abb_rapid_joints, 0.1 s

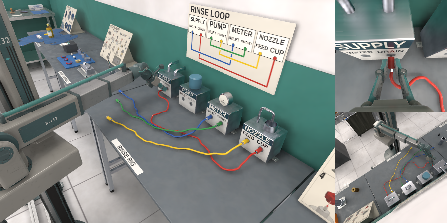R joints -95 88 148 145 -18 -49 28, 31 897 67, 19 65 -74, 96 -28 0, 16. Torso joints 619. Base. Camera 800 -63 726, -50 66 -56, 79 61 0
MoveAbsJ [-94.6,88.2,147.7,144.8,-18.3,-49.1,28.0], vmax, fine, tool0;
g_MoveTo 16.2;
Set_torso [618.7];
Set_base [0.0,0.0,0.0];

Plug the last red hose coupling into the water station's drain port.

MoveAbsJ [-94.4,88.2,151.3,148.5,-18.2,-48.9,27.8], vmax, fine, tool0;
g_MoveTo 0.4;
Set_base [-0.2,0.1,0.0];
